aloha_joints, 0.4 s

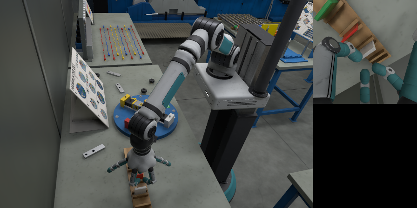R joints -45 52 72 4 53 -47, 525 483 101, -1 6 -100, -1 100 6, 25, tips 0 -20 133, 113 -37 129, 12 17 132, -12 17 132, -113 -36 129. Torso joints 748. Base. Camera 602 956 835, -17 -76 -62, -98 16 8
[-0.784, 0.908, 1.264, 0.061, 0.932, -0.829, 0.16, 0.000, -0.020, 0.133, 0.113, -0.037, 0.129, 0.012, 0.017, 0.132, -0.012, 0.017, 0.132, -0.113, -0.036, 0.129, 0.748, 0.000, 0.000, 0.000]

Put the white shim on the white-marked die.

[-0.798, 0.964, 1.208, 0.069, 0.925, -0.889, 0.16, 0.000, -0.021, 0.132, 0.113, -0.037, 0.129, 0.012, 0.017, 0.132, -0.013, 0.017, 0.132, -0.113, -0.036, 0.129, 0.748, 0.000, 0.000, 0.000]
